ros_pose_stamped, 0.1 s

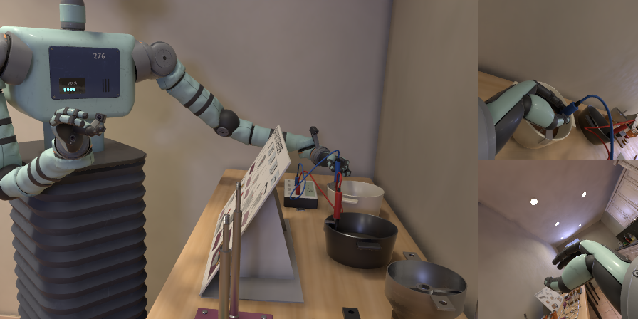R 492 -176 316, 97 21 14, 11 -85 52, 26, tips 13 20 104, 18 59 106, 4 59 105. L 482 573 122, 59 -80 -11, -78 -60 19, 9, tips 11 -26 105, 17 -47 105, 4 -49 105. Base. Camera 1208 -490 438, -72 66 -23, 67 74 4
right_pose: {position: {x: 0.4924, y: -0.1764, z: 0.3160}, orientation: {x: 0.609, y: 0.247, z: 0.743, w: 0.126}}
right_gripper: {position: 0.0261}
right_thumb: {thumb_x: 0.0127, thumb_y: 0.0200, thumb_z: 0.1044}
right_index: {index_x: 0.0182, index_y: 0.0586, index_z: 0.1057}
right_middle: {middle_x: 0.0036, middle_y: 0.0588, middle_z: 0.1049}
left_pose: {position: {x: 0.4817, y: 0.5733, z: 0.1216}, orientation: {x: 0.694, y: -0.271, z: 0.563, w: 0.357}}
left_gripper: {position: 0.0093}
left_thumb: {thumb_x: 0.0114, thumb_y: -0.0261, thumb_z: 0.1047}
left_index: {index_x: 0.0165, index_y: -0.0466, index_z: 0.1053}
left_middle: {middle_x: 0.0036, middle_y: -0.0494, middle_z: 0.1055}
base: {forward: 0.0000, left: 0.0000, turn_left: 0.000}

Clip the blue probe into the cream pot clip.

right_pose: {position: {x: 0.4925, y: -0.1761, z: 0.3161}, orientation: {x: 0.609, y: 0.247, z: 0.743, w: 0.126}}
right_gripper: {position: 0.0264}
right_thumb: {thumb_x: 0.0126, thumb_y: 0.0201, thumb_z: 0.1044}
right_index: {index_x: 0.0182, index_y: 0.0585, index_z: 0.1057}
right_middle: {middle_x: 0.0036, middle_y: 0.0587, middle_z: 0.1049}
left_pose: {position: {x: 0.4812, y: 0.5733, z: 0.1208}, orientation: {x: 0.695, y: -0.271, z: 0.562, w: 0.358}}
left_gripper: {position: 0.0000}
left_thumb: {thumb_x: 0.0114, thumb_y: -0.0296, thumb_z: 0.1037}
left_index: {index_x: 0.0166, index_y: -0.0446, index_z: 0.1048}
left_middle: {middle_x: 0.0040, middle_y: -0.0480, middle_z: 0.1050}
